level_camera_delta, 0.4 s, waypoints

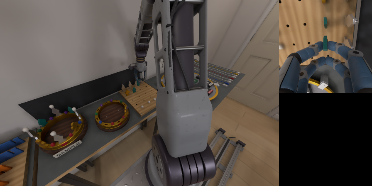R 7 391 608, 0 100 0, -56 0 83, 2, tips 18 -9 146, 18 9 146, -18 5 145, -18 -5 145. Camera 487, 0 65 76, 100 0 0

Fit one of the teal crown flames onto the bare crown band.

R405488396500555501498t500514494i500481491m500483491r500517491
